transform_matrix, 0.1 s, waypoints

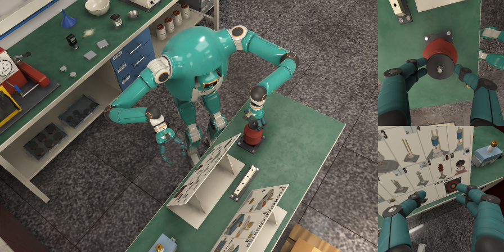R 494 -366 195, 76 7 -65, 10 -100 1, 59, tips 0 -39 145, 12 38 147, -12 37 146. L 499 63 173, -1 0 -100, -98 -19 1, 52, tips 0 34 145, 12 -34 146, -12 -36 146. Base. Camera 1240 -557 1531, -54 20 -82, 45 89 -8
right matrix: 0.646 0.099 0.757 0.494 0.070 -0.995 0.070 -0.366 0.760 0.007 -0.650 0.195; gripper: 0.059; thumb: 0.000 -0.039 0.145; index: 0.012 0.038 0.147; middle: -0.012 0.037 0.146
left matrix: 0.187 -0.982 -0.010 0.499 -0.982 -0.187 0.004 0.063 -0.006 0.009 -1.000 0.173; gripper: 0.052; thumb: 0.000 0.034 0.145; index: 0.012 -0.034 0.146; middle: -0.012 -0.036 0.146
base: 0.000 0.000 0.000

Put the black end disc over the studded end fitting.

right matrix: 0.646 0.099 0.757 0.493 0.070 -0.995 0.070 -0.366 0.760 0.007 -0.650 0.195; gripper: 0.060; middle: -0.012 0.038 0.146
left matrix: 0.200 -0.980 -0.011 0.499 -0.980 -0.200 0.001 0.063 -0.003 0.010 -1.000 0.170; gripper: 0.037; thumb: 0.000 0.027 0.144; index: 0.012 -0.029 0.145; middle: -0.012 -0.031 0.146
